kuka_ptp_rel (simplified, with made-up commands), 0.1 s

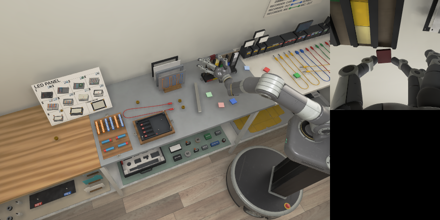R joints -15 56 -36 112 60 -72 -59, 722 -325 228, 71 -71 5, 71 71 -1, 36, tips 0 -32 176, 30 109 168, 0 27 178, -30 111 168. Torso joints 794. Base. Camera 571 852 1334, 22 -50 -84, -92 -40 0

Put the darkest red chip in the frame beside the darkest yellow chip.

PTP_REL {A1 0.09, A2 0.10, A3 0.13, A4 -0.16, A5 0.08, A6 0.16, A7 0.16}
GRIP(21.3)
